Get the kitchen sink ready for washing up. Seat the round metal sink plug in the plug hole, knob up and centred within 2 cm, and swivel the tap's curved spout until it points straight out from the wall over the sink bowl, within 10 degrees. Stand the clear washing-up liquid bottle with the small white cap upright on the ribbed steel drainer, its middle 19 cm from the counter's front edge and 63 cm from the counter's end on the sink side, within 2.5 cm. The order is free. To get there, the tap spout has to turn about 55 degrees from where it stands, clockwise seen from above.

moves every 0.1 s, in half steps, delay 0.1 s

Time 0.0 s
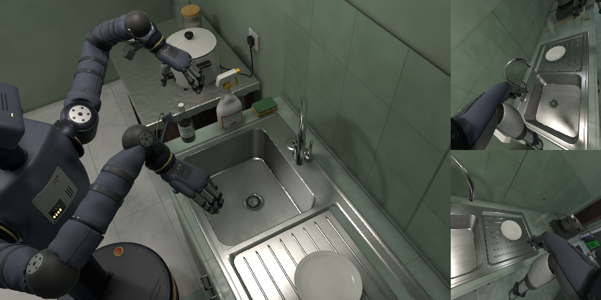C550 R466710388500600500594500466096t515488623i521606624m504606625r487607622l472604602e404676326 L451703484500600500406500534096t515512623i521394624m504394625r487393622l472396602e377694540

hold
L497510510496498501500
L493526525489494501500
L488542544482490503500
L484554558478488504500
L482564565474486503500
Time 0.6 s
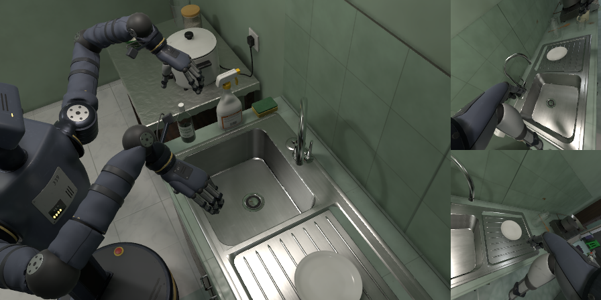C550 R466710388500600500594500466096t515488623i521606624m504606625r487607622l472604602e404677326 L448712492498599488404502527096t515512623i521394624m504394625r487393622l472396602e362697540

L480572571470486504500
L480574573469484506500
L481574574471484506500
L481576574472484505500
L480576571472484505500
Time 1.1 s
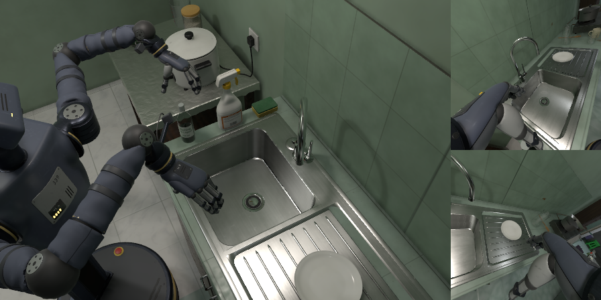C550 R466710388500600500594500466096t515488623i521606624m504606625r487607622l472604602e404677326 L444730509497593462401503514096t515512623i521394624m504394625r487393622l472396602e346705537

L482570565474484505500
L484564558476486506500
L487552548480490505500
L490540535487492503500
L495524519493496502500
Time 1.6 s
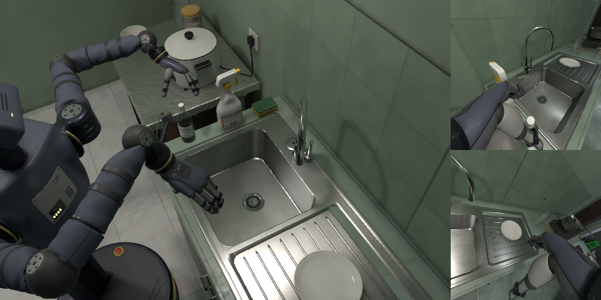C550 R466710388500600500594500466096t515488623i521606624m504606625r487607622l472604602e404676326 L439748525500580441400500500096t515512623i521394624m504394625r487393622l472396602e339716535

L496508507
hold
hold
hold
L513498485
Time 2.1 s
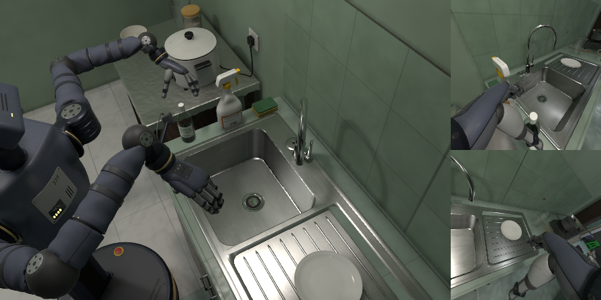C550 R466710388500600500594500466096t515488623i521606624m504606625r487607622l472604602e404676326 L439749526500580440400500500096t515512623i521394624m504394625r487393622l472396602e339717535

L526498468501498498500
L534500460
L535500458
L529498462
L522498473
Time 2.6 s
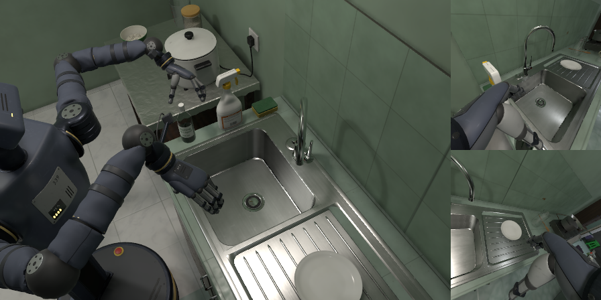C550 R466710388500600500594500466096t515488623i521606624m504606625r487607622l472604602e404676326 L447749516501580440400500499096t515512623i521394624m504394625r487393622l472396602e344715537

L513500485
hold
hold
hold
L487498515
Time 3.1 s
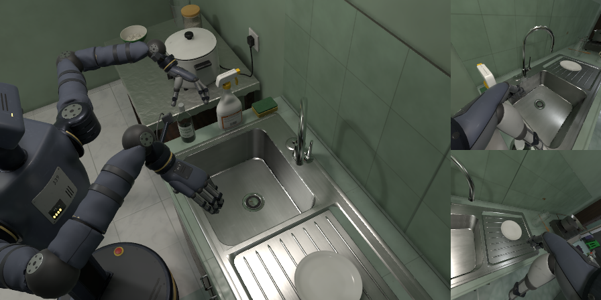C550 R466710388500600500594500466096t515488623i521606624m504606625r487607622l472604602e404676326 L448749514501580440400500499096t515512623i521394624m504394625r487393622l472396602e345714537

L472498532
L466500540
L463500542
L469500535499502502500
L478500527
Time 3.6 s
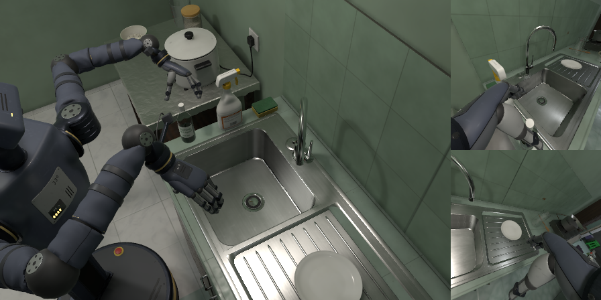C550 R466710388500600500594500466096t515488623i521606624m504606625r487607622l472604602e404677326 L440749524500580440400500499096t515512623i521394624m504394625r487393622l472396602e339716535

L489500516
hold
hold
hold
L499520498t500496501i500505501m500505500r500505500l500503502
L497542495
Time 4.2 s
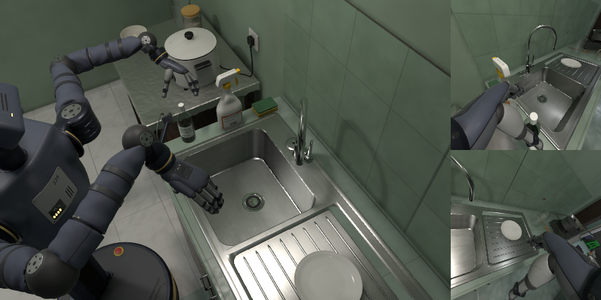C550 R466710388500600500594500466096t515488623i521606624m504606625r487607622l472604602e404676326 L439749526500580440400500500096t515512623i521395624m504394625r487393622l472396602e339717534

L497552495t500496501i500506501m500505500r500505500l500503502
L497554495t500494500i500505500m500505500r500505500l500504502
L497552495t500494500i500505500m500505500r500505500
L498552493t500495500i500504500m500505500r500505500l500503501
L498552493t500495500i500505500m500505500r500505500e497526495
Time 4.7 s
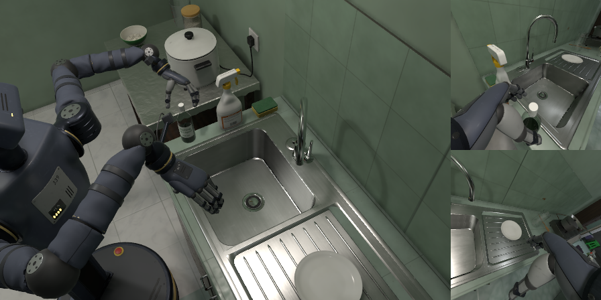C550 R466710388500600500594500466096t515488623i521606624m504606625r487607622l472604602e404676326 L438762525500580440400500500085t515503624i521404625m504402625r488402622l472401605e338721534

L498552493t500494500m500505500r500505500
L498552493t500495500i500504500m500505500r500505500l501507503
L500550494t500495500i500504500m500505500r500505500l501515503
L500544492t500495500i500505500m500505500r500505500l500513503
L500534494t500495500i500504500m500505500r500505500
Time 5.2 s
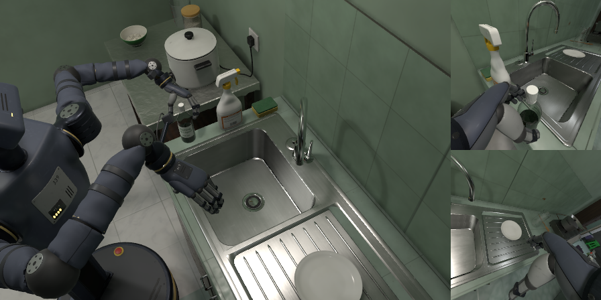C550 R466710388500600500594500466096t515488623i521606624m504606625r487607622l472604602e404676326 L438777523500580440400500500070t515496624i521411626m504410625r488410622l473411609e338727533

L499518496t500495500i500505500m500505500r500505500l500505500
Lt500495500i500505500m500505500r500505500
Lt500495500i500499500m500505500r500505500l500504500
Lt500496500i500498500m500505500r500505500l500505500
Lt499500500i500501500m499500500r500504500l500499500
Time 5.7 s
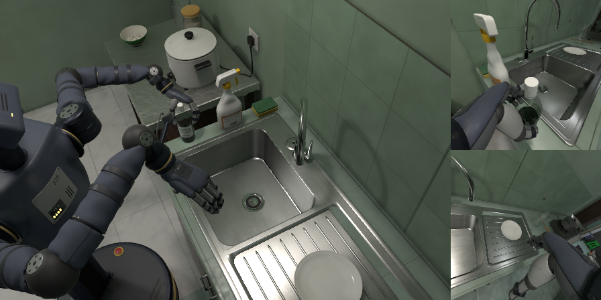C550 R466710388500600500594500466096t515488623i521606624m504606625r487607622l472604602e404676326 L438781522500580440400500500057t515488624i521416626m504417625r488418622l472421609e339729533

Lt500491499i500507499m500503499r500503500
Lt501481497i500512499m500505499
Lt502474496i500514499m501508499
hold
Lt502475495i499516498m500511498r500503500l500502500
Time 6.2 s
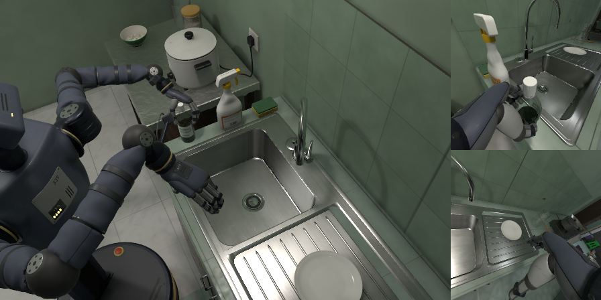C550 R466710388500600500594500466096t515488623i521606624m504606625r487607622l472604602e404676326 L438782522500580440400500500053t515485624i521418625m504418625r488422622l472421609e339729533

hold
hold
L500480500r500503499
L501460496498498499500
L509444482498496499500
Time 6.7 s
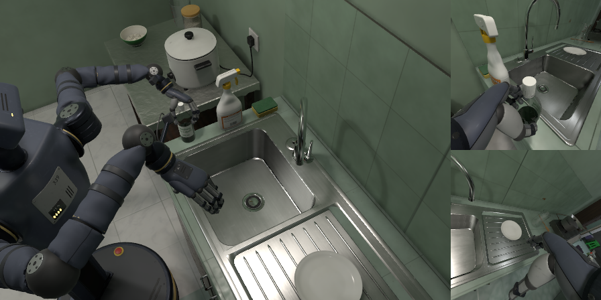C550 R466710388500600500594500466096t515488623i521606624m504606625r487607622l472604602e404676326 L438779522500580440400500500052t515485624i521418625m503418625r488425621l472423609e338727533

L518438466500496500500
L529454440500492500500
L542476418500488500500
L548490410500486500500
L548496412500486500500
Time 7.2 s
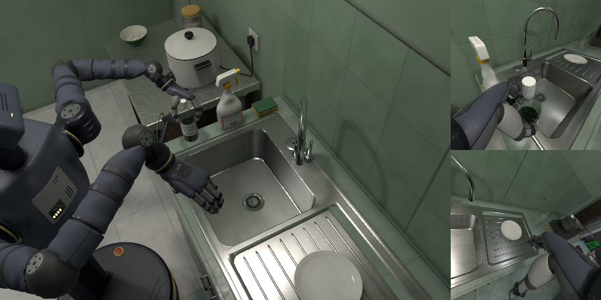C550 R466710388500600500594500466096t515488623i521606624m504606625r487607622l472604602e404676326 L446768507505580440400500492052t516485624i521418625m503418625r488425621l472423609e342717536

L542498416500486500500e559444521
L539498421501486498500t501474494m501511498r500501500e565440518
L537498425500488500500e572454516
L535498427498490499500e565504512
L534498431498490499500e553544511
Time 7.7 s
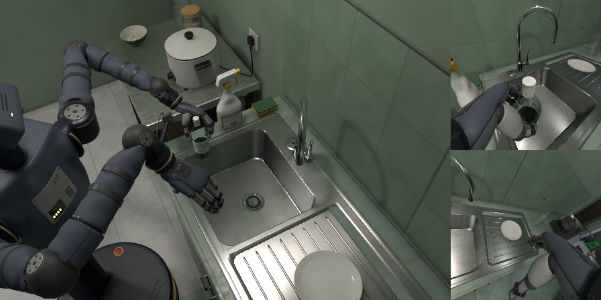C550 R466710388500600500594500466096t515488623i521606624m504606625r487607622l472604602e404676326 L456768487511580441402500481052t516485624i521418625m504418625r487425621l472423609e357705540

Re500500500 L539496428500488500500e564558508
L544498419500486500500
L548496410501484498500
L551496408501484498500
L551496408500484500500
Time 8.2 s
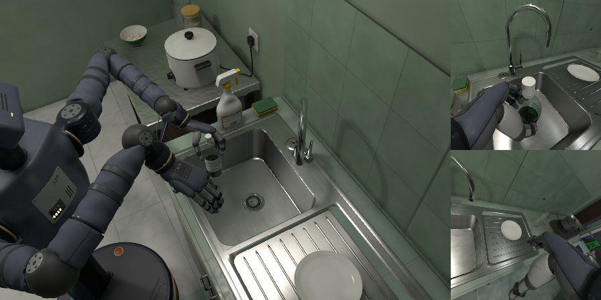C550 R466710388500600500594500466096t515488623i521606624m504606625r487607622l472604602e404677326 L468767465518580442404500471052t515485624i521418625m504418625r487425621l472423609e379716541

L548496410500484500500
L546496409500486500500t500475495
L547498407500486500500
L547498407500486500500e623472416
L547496407500486500500e612474403
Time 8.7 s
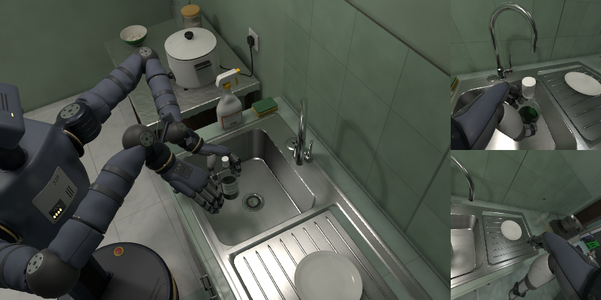C550 R466710388500600500594500466096t515488623i521606624m504606625r487607622l472604602e404677326 L483767437526580446410500456052t515485624i521418625m504418625r487425621l472423609e425709523

L547496407501486498500e597482398
L545498407500486500500e583492395
L546498409500486500500e571496395
L546498409498486499500e560496390
L544508409500488500500e549500391
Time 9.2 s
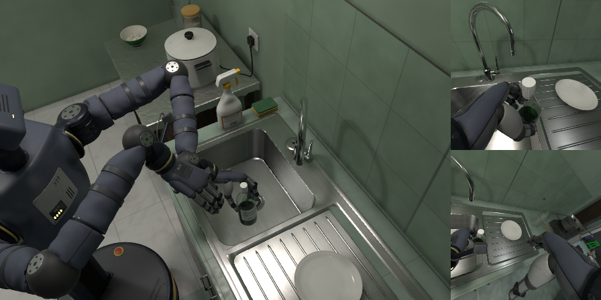C550 R466710388500600500594500466096t515488623i521606624m504606625r487607622l472604602e404676326 L495767414533580449416500446052t514485624i521418625m504418625r487425621l472423609e444706500

L544514410501490498500
L540522422501492498500
L532536438500494500500
L523534456
L514528473t502474495m501511498e506514462
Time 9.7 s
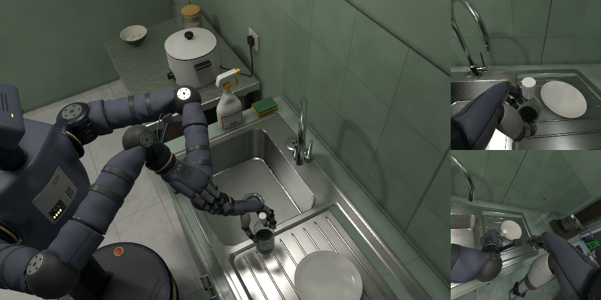C550 R466710388500600500594500466096t515488623i521606624m504606625r487607622l472604602e404677326 L508774389537580453421500438052t514485624i521418625m504418625r487425621l472423609e454712470

L508518488
L503504497
R498498499
hold
hold
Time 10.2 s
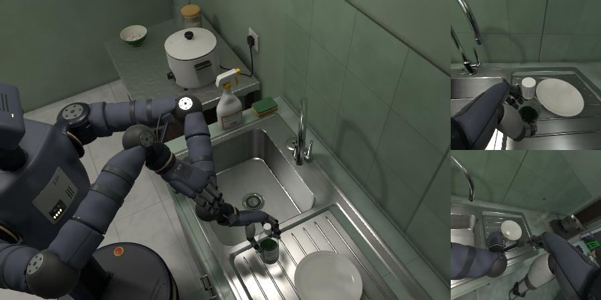C550 R466710388500600500594500466096t515488623i521606624m504606625r487607622l472604602e404677326 L509777387537580452421500438052t514485624i521418625m504418625r487425621l472423609e455712467

hold
L498506499
L498512499
L498516499
L499516502t503474494
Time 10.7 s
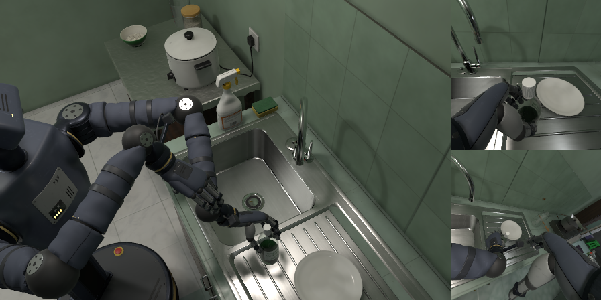C550 R466710388500600500594500466096t515488623i521606624m504606625r487607622l472604602e404677326 L509778387537580452421500438052t514485624i521418625m504418625r487425621l472423609e455713467

L499514502
L499512502
hold
L498502499502500501500
hold
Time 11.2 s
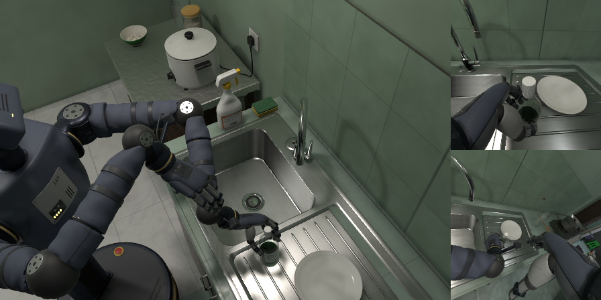C550 R466710388500600500594500466096t515488623i521606624m504606625r487607622l472604602e404677326 L509782387537580452421500438052t516485624i521418625m504418625r487425621l472423609e455716467

hold
Lt501480497i499512499m500508499r500501500
L500502500500498500500t500493500i500504500m500503500
Lt500501500i500499500m500499500r500499500l500499500
L498502499500498500500t500502500i500498500m500498500r500497500l500497500
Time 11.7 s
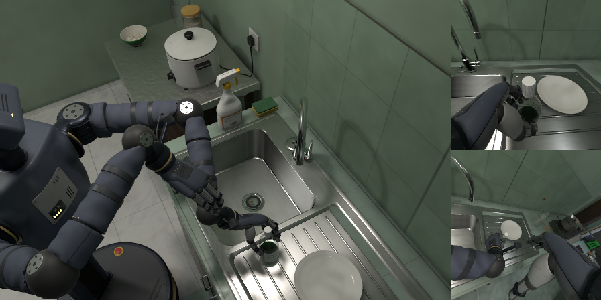C550 R466710388500600500594500466096t515488623i521606624m504606625r487607622l472604602e404677326 L509782387538580453422501438054t516486625i521417625m504418626r487426621l472423609e455716466

L498500499500496500500t500503500i500497500m500497500r500496500l500496500
Lt500504500i500496500m500496500r500495500l500495500
L500500500500498500500t499512500i500489500m500489500r500485500l501488499
L497498503t499510500i500491500m500493500
L485492517i500497500r500490500
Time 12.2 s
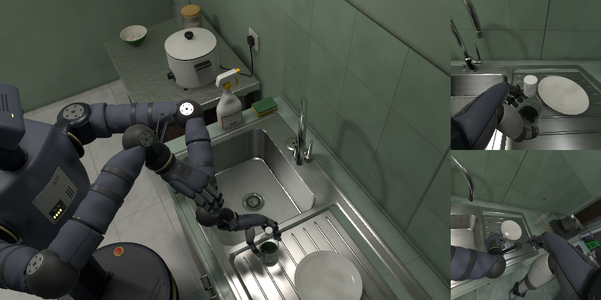C550 R466710388500600500594500466096t515488623i521606624m504606625r487607622l472604602e404677326 L509782387539580454423500436067t516493625i521410626m504411626r487417621l472414609e455716465

L473484536l500497499e496480543
L461480558499502502500e489492568
L457478573501506502500e482502588
L469480589505506504500
L483488597509508507500
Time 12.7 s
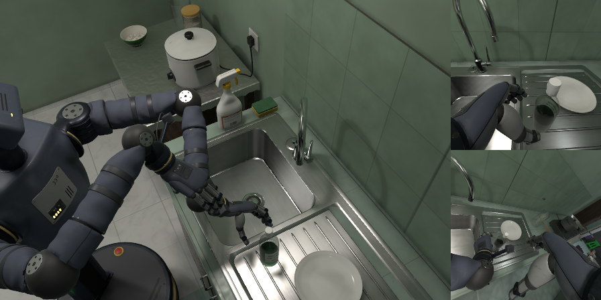C550 R466710388500600500594500466096t515488623i521606624m504606625r487607622l472604602e404677326 L500778401537581454422500438077t515499624i521407625m504407626r487407621l473406607e451714485

L506494599512508508500e466480586
Re500500500 L524500600516508511500e466478571
L530502600518508511500e463482564
L530504600520508512500t500499500e466486555
L532504600520508512500e465488550
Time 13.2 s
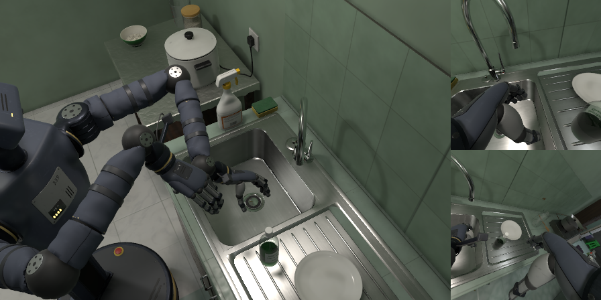C550 R466710388500600500594500466096t515488623i521606624m504606625r487607622l472604602e404677326 L503777427528588462418501443077t515499624i521407625m504407626r487407621l473406607e443710502

L533504598518506511500e467488545
L531504598518506511500e471494536
L533502598518508509500e472496534
L532504600518508509500e476494527
L530506600518508511500
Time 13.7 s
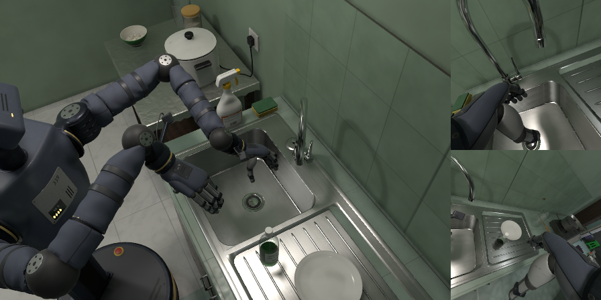C550 R466710388500600500594500466096t515488623i521606624m504606625r487607622l472604602e404676326 L511779455515596477414502450076t515499624i521407625m504407626r487407621l473406607e434707514

L533504598518508511500
L535504597518506509500
L538506594518506509500
L545512592516506509500e511500489
L557516585512506508500e523502475
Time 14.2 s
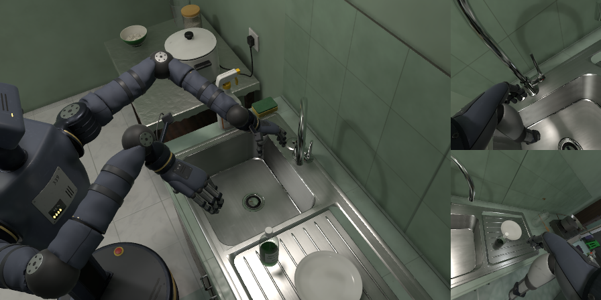C550 R466710388500600500594500466096t515488623i521606624m504606625r487607622l472604602e404677326 L521780483504600492410500456076t515499624i521407625m504407626r487407621l473406607e431707517

L567520573509504505500e536508460
L570524555506502502500
L568524538
L555520526
L539514517
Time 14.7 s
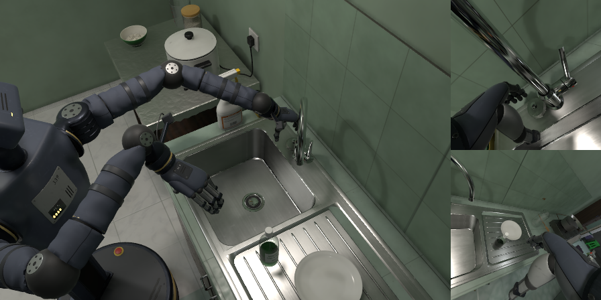C550 R466710388500600500594500466096t515488623i521606624m504606625r487607622l472604602e404676326 L538786502499600499409499459076t515499624i521407625m504407626r487407621l473406607e441711506

L521506508
hold
hold
hold
hold
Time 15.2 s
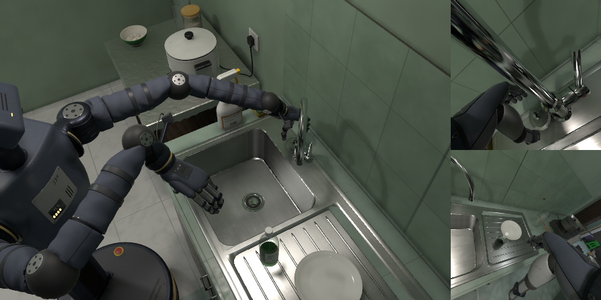C550 R466710388500600500594500466096t515488623i521606624m504606625r487607622l472604602e404676326 L543788504500600499409500459076t515499624i521407625m504407626r487407621l473406607e444716500

L501508498t500495500i500505500m500505500r500505500l500504502
L501514498
L500516500t500495500i500505500m500505500r500506500
L500514500502500501500t500495500i500505500m500505500r500505500l500506501
L500514500i500505500m500505500r500505500
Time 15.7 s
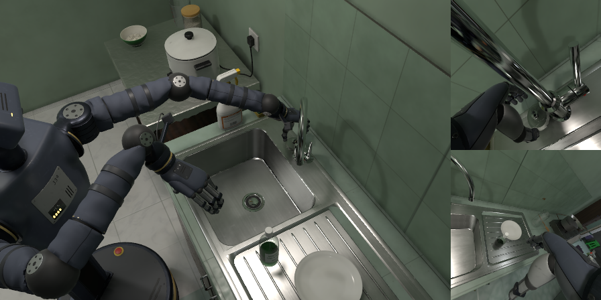C550 R466710388500600500594500466096t515488623i521606624m504606625r487607622l472604602e404676326 L544791504500600500409500459067t515494624i521412625m504412626r487412621l473410609e445717499

L500514500t500496500i500505500m500505500r500505500l500505500
L501516498t500496500i500505500m500505500r500505500l500503500
L501516498t500496500i500505500m500505500r500505500l500503500
L500514500t500496500i500505500m500505500r500505500l500504500
L498514499t500496500i500505500m500505500r500505500
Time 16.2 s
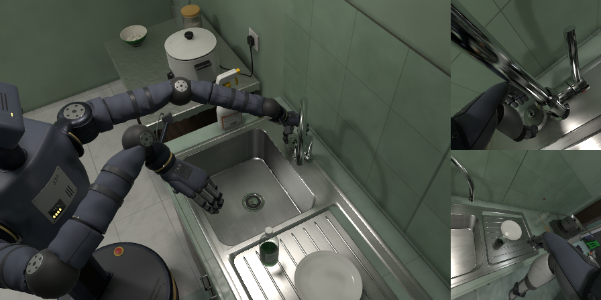C550 R466710388500600500594500466096t515488623i521606624m504606625r487607622l472604602e404676326 L544795504500600500409500459052t515488624i521420625m504420626r487420621l473418610e445720497

L499514498t500496500i500505500m500506500r500505500l500503500
L501512498t500496500i500505500m500506500r500505500l500503500
L500508500t500496500i500505500m500506500r500505500l500504500
Lt500496500i500505500m500506500r500505500
Lt500496500i500506500m500506500r500505500l500504500
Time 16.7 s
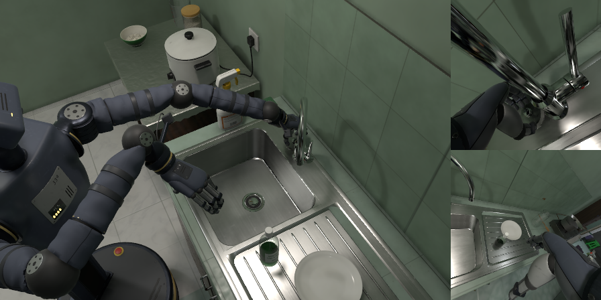C550 R466710388500600500594500466096t515488623i521606624m504606625r487607622l472604602e404676326 L544798504500600500409500459038t515482624i521428626m504429626r487428621l473423610e446722495

Lt500495500i500506500m500506500r500505500l500504500
Lt500495500i500506500m500506500r500505500l500504500
Lt500495500i500506500m500506500r500505500l500504500
Lt500495500i500506500m500506500r500505500l500505500
Lt500495500i500506500m500506500r500505500l500505500
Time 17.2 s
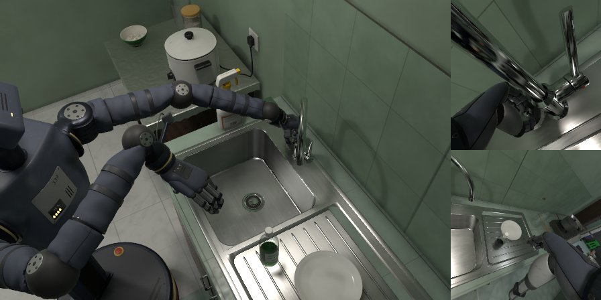C550 R466710388500600500594500466096t515488623i521606624m504606625r487607622l472604602e404676326 L544799504500600500409500459022t515475625i521437626m504439626r487436621l472429610e446722495

Lt500495500i500506500m500506500r500505500l500506500
Lt500498499i500502499m500502499r500507500l500508500
Lt500493498i499504498m500502498r500507500l500511500
Lt500487496i499506497m500503497
Lt501484496i499507498m500504498
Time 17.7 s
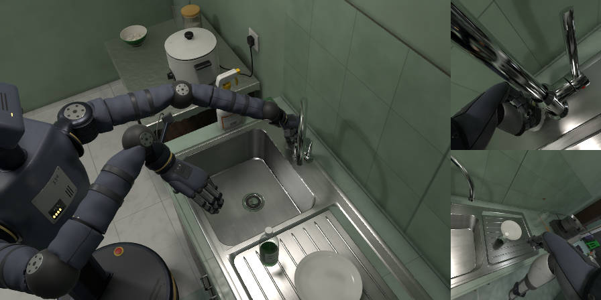C550 R466710388500600500594500466096t515488623i521606624m504606625r487607622l472604602e404676326 L544798504500600500409500459015t516472624i521442625m504443626r487446622l472441610e446722495

Lt501490498i500505499m500503499
Li500505498
Li500506498m501504498
hold
hold
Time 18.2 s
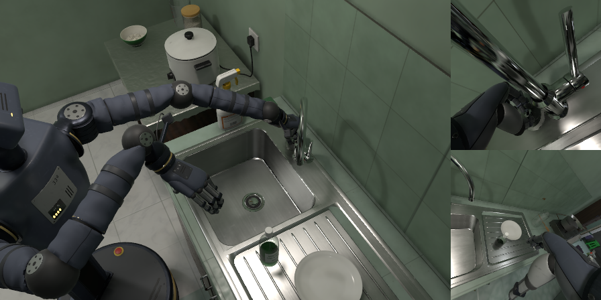C550 R466710388500600500594500466096t515488623i521606624m504606625r487607622l472604602e404676326 L544798504500600500409500459013t515470624i521442626m504443626r487448622l472446610e446722495

L497486510
L494470521
L483456524
L467452514500502500500
L449468482500504500500e464452563
